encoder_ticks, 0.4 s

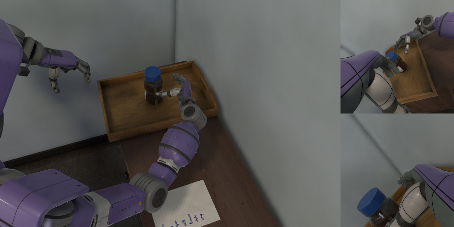R joints 68 19 -7 63 80 -52 17, 700 -145 143, 15 94 -32, 99 -16 1, 96, tips 15 -11 123, 21 105 124, 4 105 125, -13 105 122. L joints 151 44 -96 126 -91 68 -125, 431 45 316, 0 2 -100, -85 52 1, 79, tips 15 0 125, 24 -93 125, 6 -94 125, -10 -41 66. Torso joints 405. Camera 36 -485 933, 55 27 -79, 44 -90 0
2817,2266,1972,2769,2958,1455,2237,96,15,-11,123,21,105,124,4,105,125,-13,105,122,3764,2550,958,3480,1015,2821,620,79,15,0,125,24,-93,125,6,-94,125,-10,-41,66,405

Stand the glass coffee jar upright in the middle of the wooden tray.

2822,2271,1973,2775,2957,1448,2246,96,15,-11,123,21,105,125,4,105,125,-13,106,122,3764,2550,958,3480,1015,2821,620,79,15,0,125,24,-93,125,6,-94,126,-10,-41,66,405
